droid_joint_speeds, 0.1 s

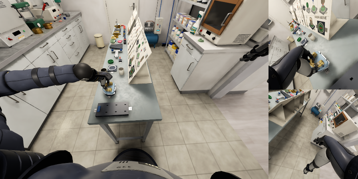R joints 7 104 28 118 -80 83 -146, 417 -375 348, 0 0 -100, 100 0 0, 96, tips 15 -12 123, 21 106 124, 4 106 125, -13 107 122, -28 104 102. L joints 92 64 -99 125 53 -66 67, 502 228 96, 0 0 -100, -100 7 0, 13, tips 15 -27 124, 15 -66 126, 6 -44 74, -10 -40 66, -22 -39 60. Torso joints 703. Base. Head 6 50. Camera 127 8 530, 64 7 -77, 10 -99 0

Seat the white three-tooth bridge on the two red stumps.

[0.00, 0.01, 0.00, 0.00, 0.00, 0.00, 0.00, 0.00, 0.000, 0.000, 0.000, 0.000, 0.000, 0.000, 0.000, 0.000, 0.000, 0.000, 0.000, 0.000, 0.000, 0.000, 0.000, 0.20, 0.22, 0.16, 0.16, 0.33, -0.17, -0.21, 0.68, 0.000, 0.000, 0.000, 0.000, 0.000, 0.000, 0.000, 0.000, 0.000, 0.000, 0.000, 0.000, 0.000, 0.000, 0.000, 0.000, 0.000, 0.000, 0.00, 0.00, 0.00]
